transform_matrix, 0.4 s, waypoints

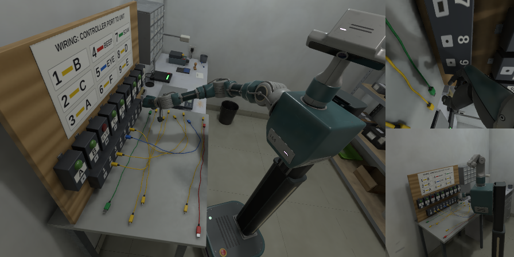R 478 -660 851, -16 -68 -72, 95 -31 8, 18, tips 15 24 124, 15 70 125, 6 43 74, -10 40 66, -21 39 60. Base. Camera 610 337 1562, -32 -69 -65, -94 30 15
matrix: 0.281 0.946 -0.159 0.478 0.666 -0.312 -0.678 -0.660 -0.691 0.085 -0.718 0.851; gripper: 0.018; thumb: 0.015 0.024 0.124; index: 0.015 0.070 0.125; middle: 0.006 0.043 0.074; ring: -0.010 0.040 0.066; little: -0.021 0.039 0.060
base: 0.000 0.000 0.000

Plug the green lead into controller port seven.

matrix: 0.174 0.968 -0.180 0.478 0.648 -0.250 -0.720 -0.661 -0.742 0.009 -0.671 0.832; thumb: 0.015 0.023 0.124; middle: 0.006 0.044 0.074
